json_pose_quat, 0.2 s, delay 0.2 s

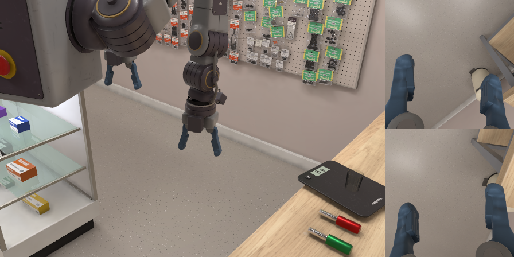R 200 -309 189, 0 0 -100, 0 -100 0, 72. L 307 -56 279, 0 0 -100, 0 -100 0, 72. Base. Camera -538 -546 636, 84 29 -46, 33 -94 1
{"right": {"position": [0.200, -0.309, 0.189], "rotation": [0.000, 1.000, 0.000, 0.000], "gripper": 0.072}, "left": {"position": [0.307, -0.056, 0.279], "rotation": [0.000, 1.000, 0.000, 0.000], "gripper": 0.072}, "base": [0.000, 0.000, 0.000]}

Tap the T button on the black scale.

{"right": {"position": [0.200, -0.310, 0.140]}, "left": {"position": [0.307, -0.056, 0.230]}}
